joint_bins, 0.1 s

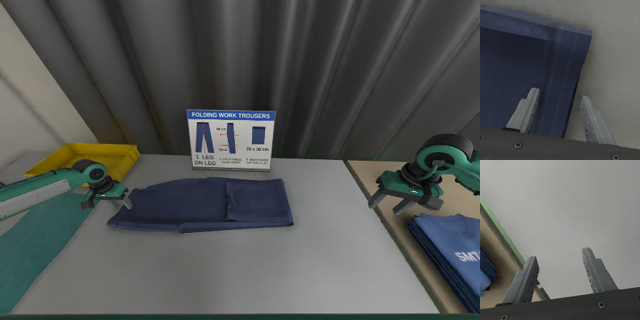R joints 96 89 -94 127 -88 92 -123, 403 -435 199, 0 0 -100, 32 95 0, 55. L joints 67 75 -85 98 85 -73 20, 515 494 30, -1 -6 -100, 5 100 -6, 51. Torso joints 633. Base. Head 0 42. Camera 137 0 630, 74 0 -67, 0 -100 0

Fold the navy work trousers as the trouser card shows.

128 128 128 128 128 128 128 128 127 128 128 128 128 129 128 118 128 128 128 128 128 128
